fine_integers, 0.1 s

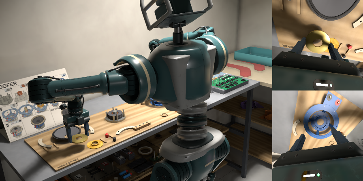R 517 -324 157, 0 0 -100, -80 -60 0, 89. L 380 296 68, 1 1 -100, 0 -100 -1, 76. Base. Camera -816 885 776, 73 -58 -36, -63 -77 -6
51734,-32375,15712,28098,-13984,-62,8917,37964,29625,6805,-31315,56,-96,7617,0,0,0

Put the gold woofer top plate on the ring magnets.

51736,-32398,15697,28104,-13987,-67,8917,40452,23923,8305,-31397,56,-52,6621,-7,-1,1
